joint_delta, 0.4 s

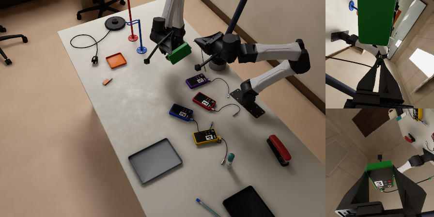R joints 28 -4 144 -69 26 -53, 334 3 249, -6 99 14, -35 11 -93, 65. L joints 35 -45 136 7 32 -81, 219 41 315, -6 -100 -7, 26 -8 96, 10. Camera 931 793 1178, -33 -49 -80, -82 58 -1

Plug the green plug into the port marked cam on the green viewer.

R500500500500500500490 L500500500500500500490
